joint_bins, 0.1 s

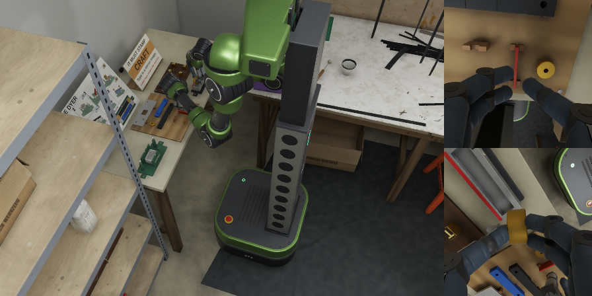R joints 0 -14 121 -20 -72 -150, 437 -255 902, 1 0 -100, -87 49 -1, 15, tips 0 -16 145, 12 15 146, -12 15 146. L joints -34 10 87 34 -75 121, 456 -102 851, -1 -1 -100, -1 -100 1, 9, tips 0 13 145, 12 -13 147, -12 -13 146. Torso joints 692. Base. Camera -238 1089 2369, 23 -54 -81, -94 -34 -4

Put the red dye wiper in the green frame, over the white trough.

128 128 128 128 128 128 0 128 128 128 128 128 128 128 128 128 128 128 128 128 128 128 18 128 128 128 128 128 128 128 128 128 128 128 128 128
